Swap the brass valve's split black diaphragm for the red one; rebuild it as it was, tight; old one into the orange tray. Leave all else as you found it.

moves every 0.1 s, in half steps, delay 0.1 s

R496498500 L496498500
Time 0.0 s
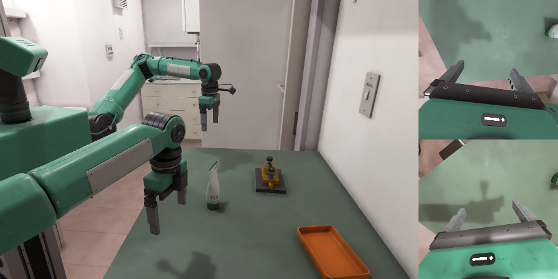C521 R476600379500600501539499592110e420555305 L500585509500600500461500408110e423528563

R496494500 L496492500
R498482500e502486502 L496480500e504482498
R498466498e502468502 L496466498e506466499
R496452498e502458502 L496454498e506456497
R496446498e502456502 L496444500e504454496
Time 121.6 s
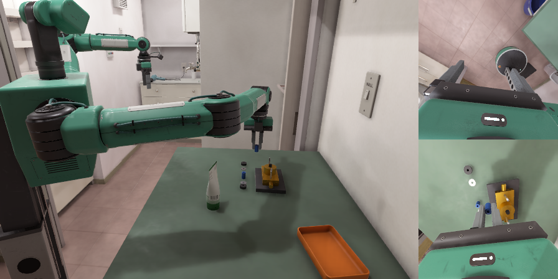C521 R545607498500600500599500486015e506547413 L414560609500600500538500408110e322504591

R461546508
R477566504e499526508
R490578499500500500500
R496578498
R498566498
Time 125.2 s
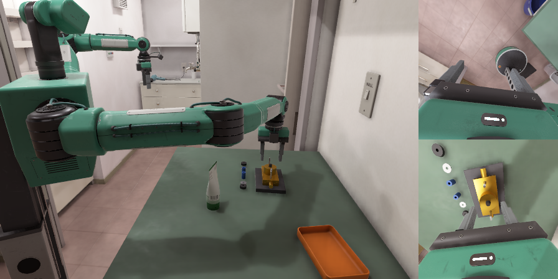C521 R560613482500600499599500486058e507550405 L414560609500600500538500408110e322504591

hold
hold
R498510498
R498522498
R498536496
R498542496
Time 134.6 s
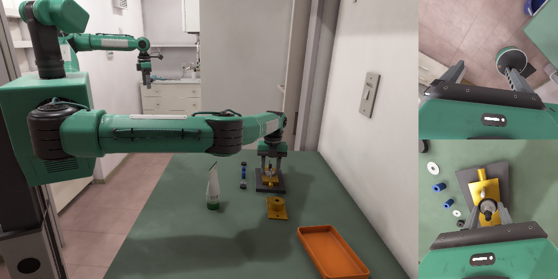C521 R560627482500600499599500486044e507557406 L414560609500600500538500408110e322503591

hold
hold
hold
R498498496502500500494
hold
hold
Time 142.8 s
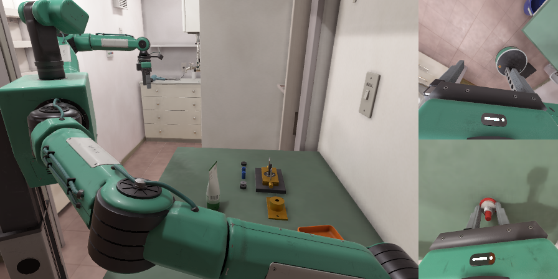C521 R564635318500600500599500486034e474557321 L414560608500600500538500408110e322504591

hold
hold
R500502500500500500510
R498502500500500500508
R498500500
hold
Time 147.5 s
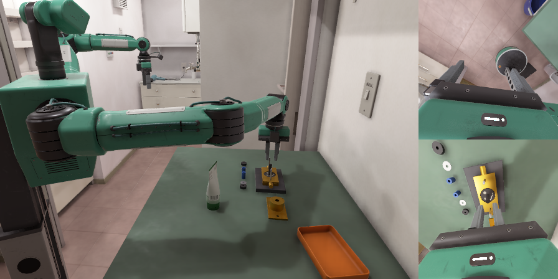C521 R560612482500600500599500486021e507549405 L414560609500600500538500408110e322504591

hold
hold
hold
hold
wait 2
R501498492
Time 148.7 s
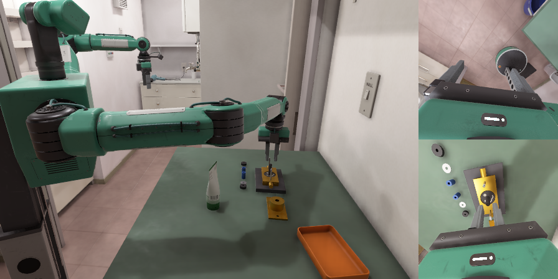C521 R560614482500600500599500486021e507550405 L414560609500600500538500408110e322504591

R501530492
R501526494
R498516496
R498508498
hold
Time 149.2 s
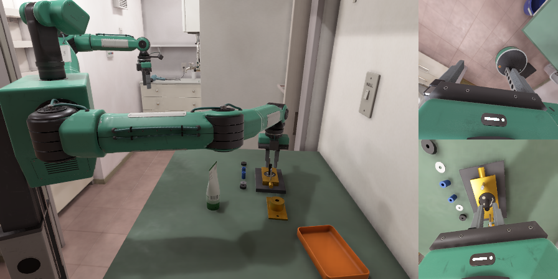C521 R560620481500600500599500486021e507553405 L414560609500600500538500408110e322504591

hold
R498498498500500500487
hold
hold
hold
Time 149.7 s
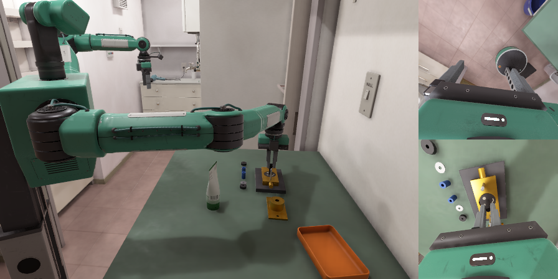C521 R560620482500600500599500486011e507553405 L414560609500600500538500408110e322504591

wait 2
R498488496
R498478496
R498462496
R498446498
R498432498
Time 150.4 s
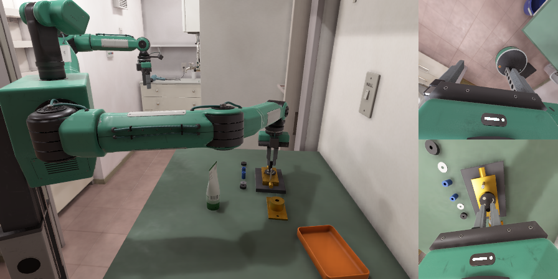C521 R560614481500600500599500486011e507550404 L414560609500600500538500408110e322504591

R496430496
R499444490
R500466480
R504484462
R508494443
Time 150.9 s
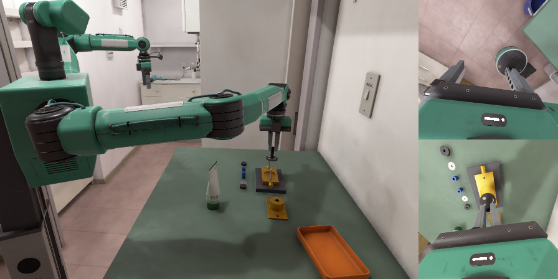C521 R560600479500600500599500486011e507544400 L414560609500600500538500408110e322504591

R515498419
R516498403
R515498397
R515498395
R517498395
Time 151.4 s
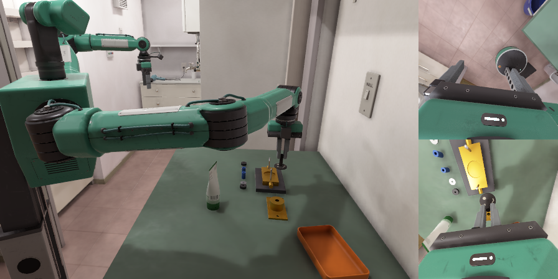C521 R564600455500600500599500486011e506544380 L414560608500600500538500408110e322504591

R517500395e487500434
R517500393e484494438
R517498393e482500440
R515498393e482504444
R515498395
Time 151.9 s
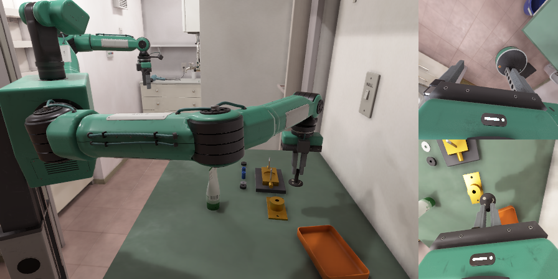C521 R570600427500600500599500486011e501544361 L414560609500600500538500408110e322504591

R517500395
R517500395
R517514397
R516530403
R513554417
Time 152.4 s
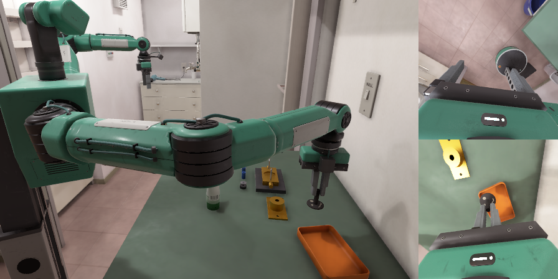C521 R574603399500600500599500486011e495547348 L414560608500600500538500408110e322504591

R509570435
R506562458500500500500
R502540478
R499516492
R496502498
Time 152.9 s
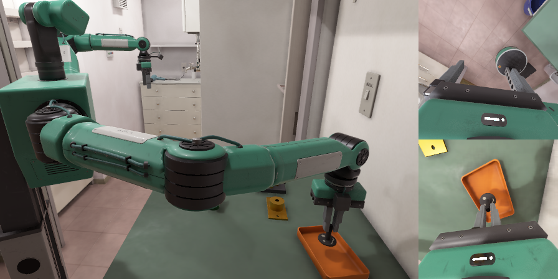C521 R577617386500600500599500487011e493552345 L414560608500600500538500408110e322504591

hold
hold
hold
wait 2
R498498502
hold
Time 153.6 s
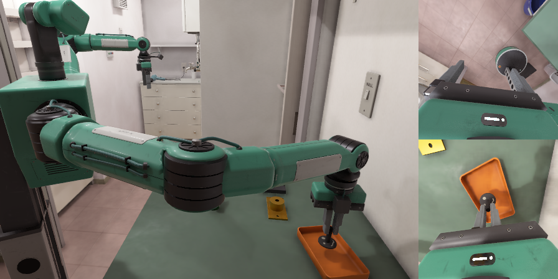C521 R577617385500600500599500486011e493552345 L414560608500600500538500408110e322504591

R498498502
hold
hold
hold
R496508498
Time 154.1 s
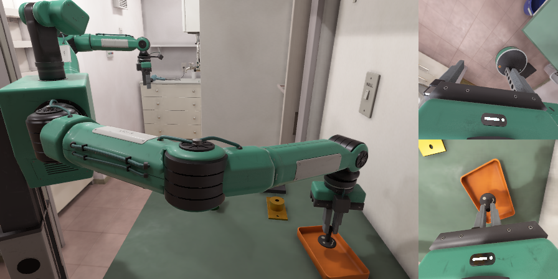C521 R577617386500600500599500486011e493552345 L414560608500600500538500408110e322504591

R496518498
R498530500
R500536500
R498530500
R498518500
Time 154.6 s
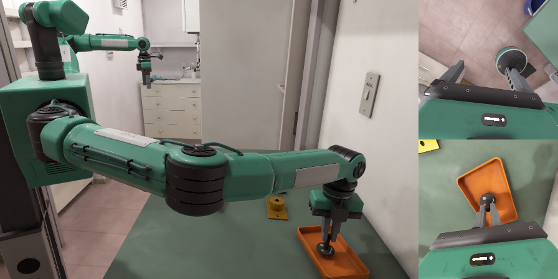C521 R577625386500600500599500486011e494555346 L414560608500600500538500408110e322504591

R498508500
R496504500
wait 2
R498500498
hold
R498500498500500500508
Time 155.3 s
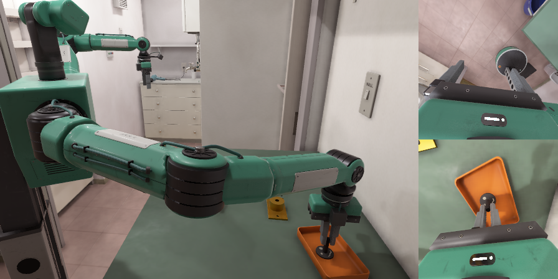C521 R577627386500600500599500486011e494556346 L414560608500600500538500408110e322504591

hold
hold
hold
R498480500e505486507
R498464500
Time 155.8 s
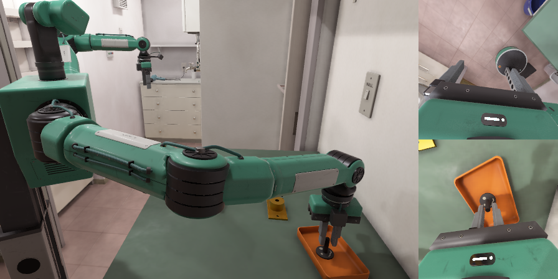C521 R577627386500600500599500486019e494556346 L414560608500600500538500408110e322504591

R498458500
R496462498500500500503
R497476494
R496490485
R493498467
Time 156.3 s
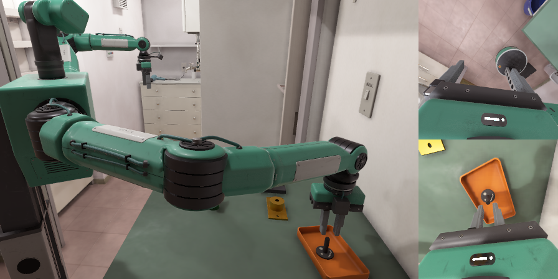C521 R576618385500600499599500487022e493552344 L414560608500600500538500408110e322503591

R490498447
R484498428
R481498414
R480500405
R480500401
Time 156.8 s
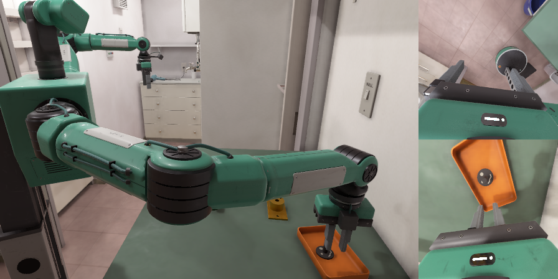C521 R574618370500600500599500486022e487552336 L414560608500600500538500408110e322503591

R482498402
R480498401
R480498401
R480498401
R480498403
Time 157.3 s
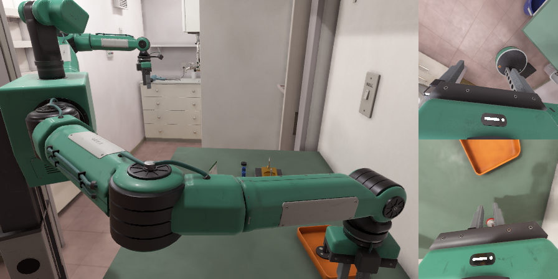C521 R569618343500600500599500487022e478553325 L414560608500600500538500408110e322503591

R481498410
R484498424
R486500442500500500500
R490506463
R494512481
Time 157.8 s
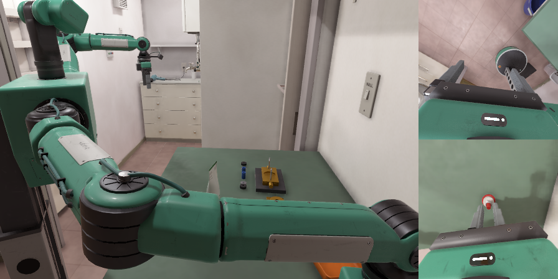C521 R565618320500600500599500487022e472553320 L414560608500600500538500408110e322503591

R497510494
hold
hold
hold
hold
R498510502
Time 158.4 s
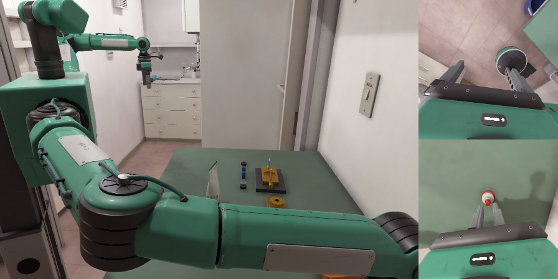C521 R564621318500600499599500486022e471554319 L414560608500600500538500408110e322503591

R500522504
R500524502
R498522500
R496514500
R496506500
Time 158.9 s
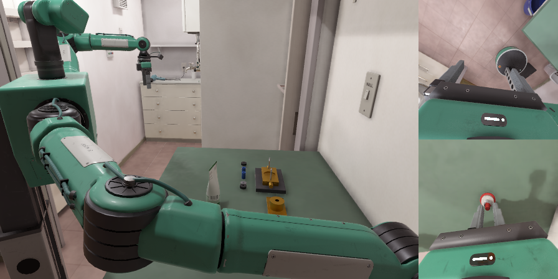C521 R564626318500600499599500486022e472555320 L414560608500600500538500408110e322503591

hold
hold
R498498502500500500486
hold
hold
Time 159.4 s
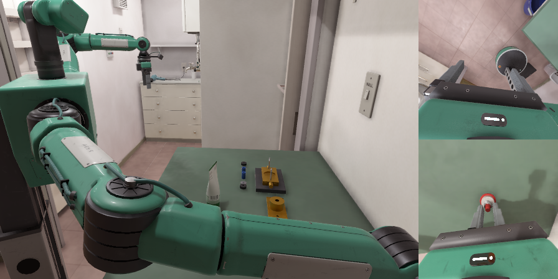C521 R564627318500600499599500486013e472556320 L414560608500600500538500408110e322503591

hold
hold
R498498500500500500497
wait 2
R496484500
R496468502e502486498
R497442508
R498420518
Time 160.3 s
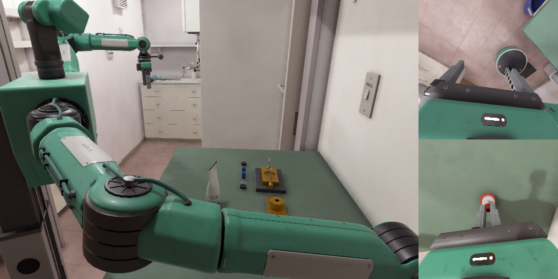C521 R564624318500600499599500486010e472554320 L414560608500600500538500408110e322503591

R496408538
R494408558
R494428576
R495456586
R496478594
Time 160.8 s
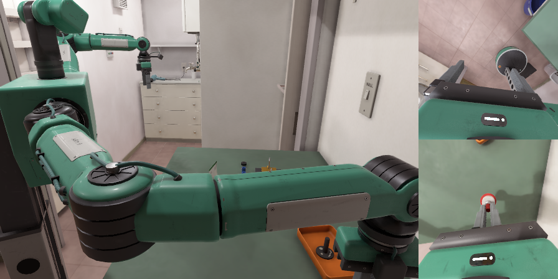C521 R564603330500600499599500486010e471550319 L414560608500600500538500408110e322503591

R496492596
R494498594e522494520
R494498594e522488522
R494496594
R494496594
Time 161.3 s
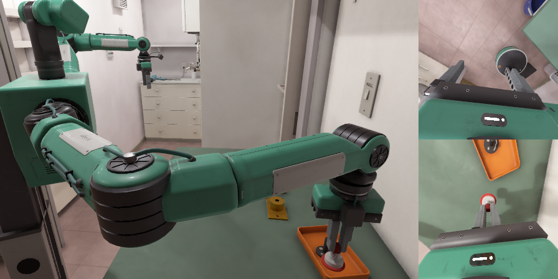C521 R563600359500600499599500486010e477547325 L414560608500600500538500408110e322504591

R494500594
R496500594
R496498594
R494496594
R494498594
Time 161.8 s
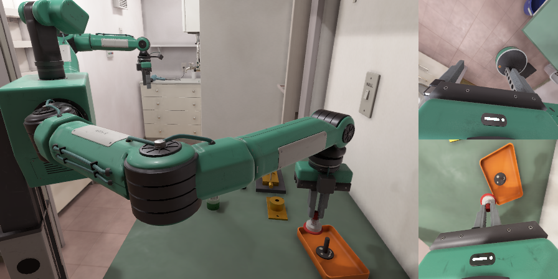C521 R563600385500600500599500486010e486547335 L414560608500600500538500408110e322504591

R494498594
R494498594e536492554
R494496592e533490554
R494496594e534492560
R494498594
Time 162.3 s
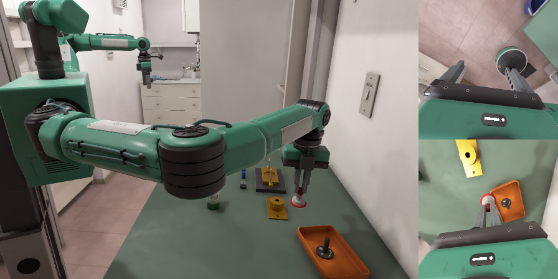C521 R562600409500600500599500486010e493545345 L414560608500600500538500408110e322503591

R496498594
R496498592
R496498592
R494498594500500498500
R494498594
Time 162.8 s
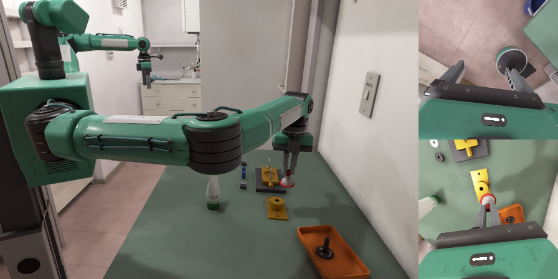C521 R561600437500600500599500486010e503545367 L414560609500600500538500408110e322504591

R494498592
R494498592
R496498592
R496498590
R495498588
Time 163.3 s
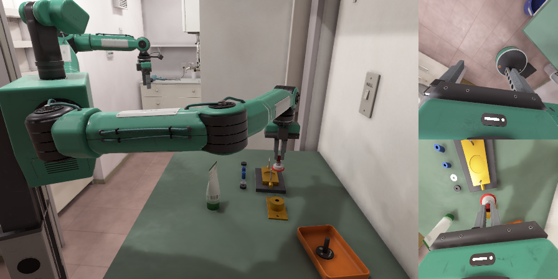C521 R560600464500600500599500486010e507545390 L414560609500600500538500408110e322504591

R494498576
R495500562
R498508538
R498522520
R500542504e500518516
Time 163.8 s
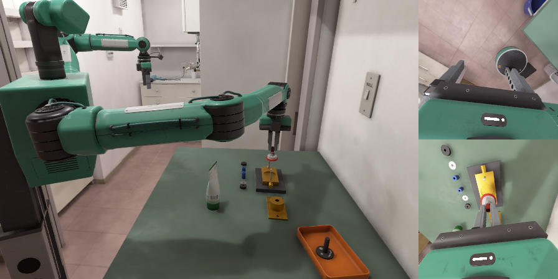C521 R560601481500600499599500486010e507546403 L414560609500600500538500408110e322504591

R498556498e501522510
R498548496
R498530498
R498514498
hold
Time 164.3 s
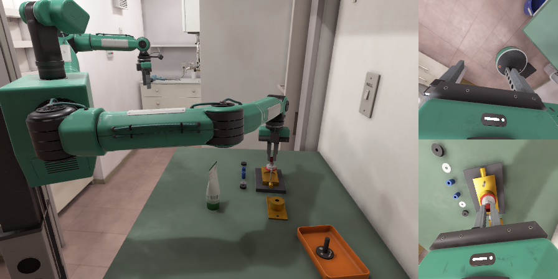C521 R560613482500600500599500486010e507550405 L414560609500600500538500408110e322504591

hold
hold
hold
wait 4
R499498494
hold
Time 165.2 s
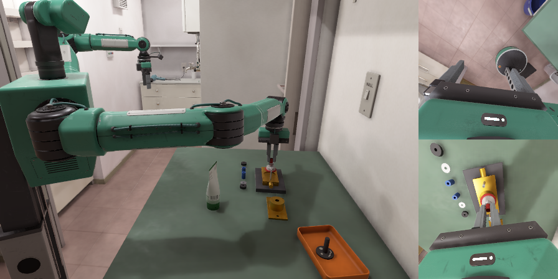C521 R560613482500600500599500486010e507551405 L414560609500600500538500408110e322504591

hold
hold
R496508500
R494518499
R496520498
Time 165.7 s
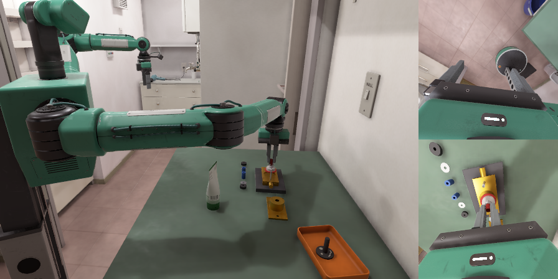C521 R559616482500600500599500486010e507552404 L414560609500600500538500408110e322504591

R498518496
R498516498
R498512498
R498508496
R498504496
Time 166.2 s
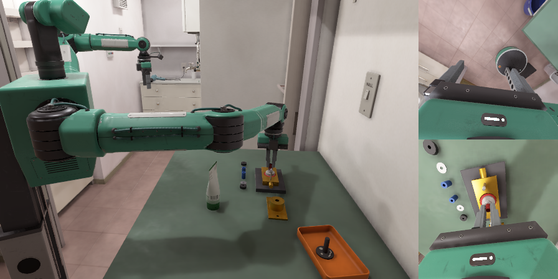C521 R559620482500600500599500486010e507554405 L414560609500600500538500408110e322504591

hold
hold
R498502496500500500508
hold
hold
R498496498
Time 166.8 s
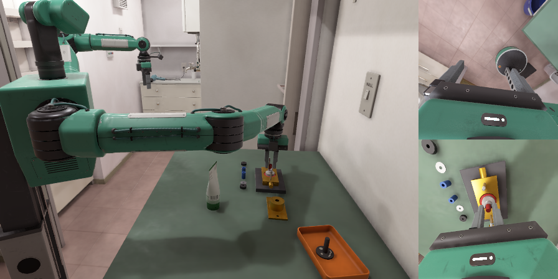C521 R559620482500600500599500486018e507554405 L414560609500600500538500408110e322504591

hold
hold
hold
R498488498
R498478498
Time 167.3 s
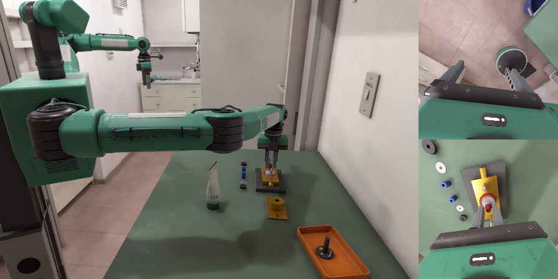C521 R559619482500600500599500486018e507554405 L414560609500600500538500408110e322504591

R498462496
R499452494500500500539
R497458492
R496472483
R495486467
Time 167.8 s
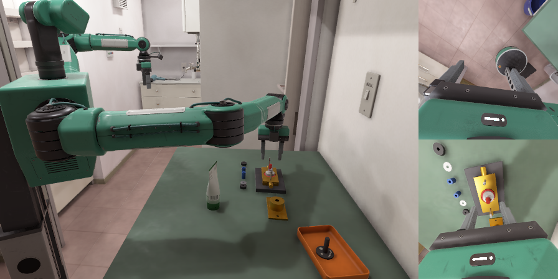C521 R559610481500600500599500486057e508549403 L414560609500600500538500408110e322504591

R495494449
R496498427
R493500413
R492500405
R492500403
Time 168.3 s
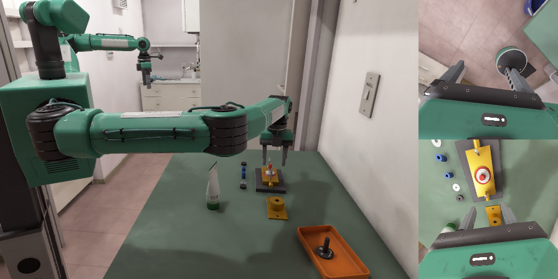C521 R558610461500600500599500486057e507548383 L414560609500600500538500408110e322504591

R492510407
R491528411
R494550425
R494564441
R496558461
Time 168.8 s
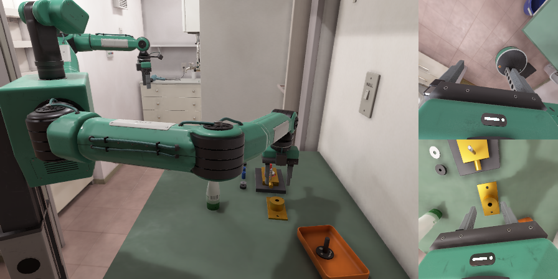C521 R556619440500600500599500486057e502553364 L414560608500600500538500408110e322504591

R498538478
R497516492
hold
hold
hold
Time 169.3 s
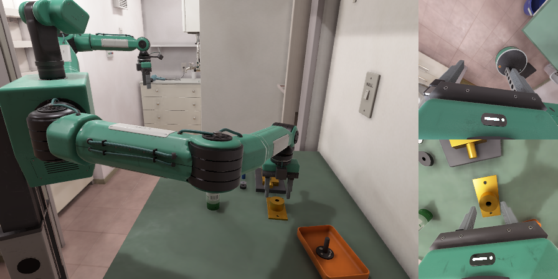C521 R556625437500600500599500486057e502555362 L414560609500600500538500408110e322504591

hold
R500508498
R500518500e505502513
R500528500
R498530500
R498526498
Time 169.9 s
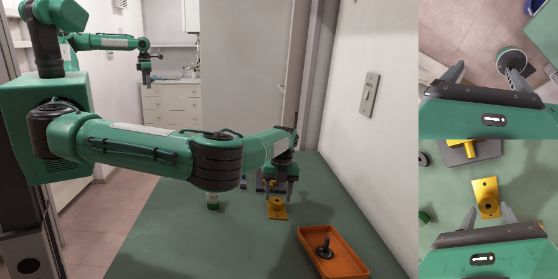C521 R556628437500600500599500486057e502556363 L414560609500600500538500408110e322503591

R498516498
R498508498
R498504498
hold
hold
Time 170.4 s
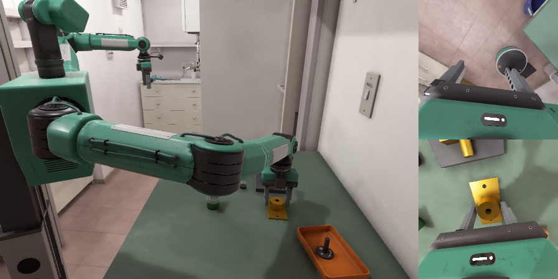C521 R556633437500600500599500486057e502558364 L414560609500600500538500408110e322503591

R498498498500500500460
R498498498500500500460
R498498500500500500460
R498498500500500500490
R498498498500500500490
R498498498500500500490
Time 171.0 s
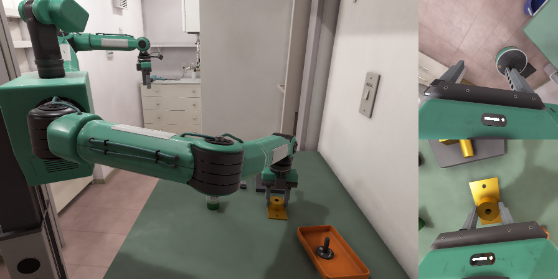C521 R556633437500600500599500486048e502558364 L414560609500600500538500408110e322503591

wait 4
R498484498
R498468498
R498440498
R498418500
R498404504
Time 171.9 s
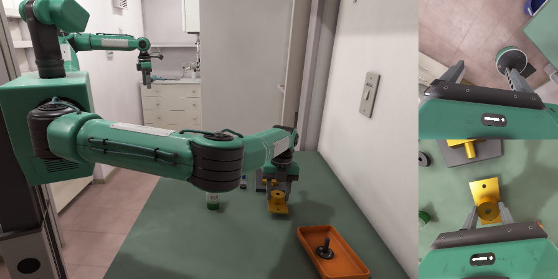C521 R556625437500600500599500486048e502555363 L414560609500600500538500408110e322503591

R497406512
R501428528
R503454547
R503476567
R505490581
